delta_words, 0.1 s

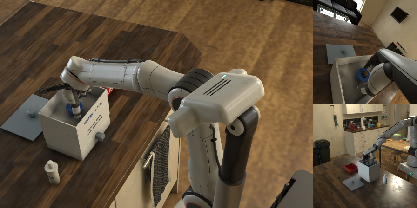R -281 1124 1096, -1 100 -1, -30 1 95, 38, tips 21 25 176, 21 108 178, 9 62 105, -14 57 94, -30 56 84. Base. Camera 1279, 0 71 70, 100 0 0

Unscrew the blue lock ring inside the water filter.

R away 1 cw 19 tipright 1 open 1t500500500i500500500m500500500r500500500l500500499 B500500500
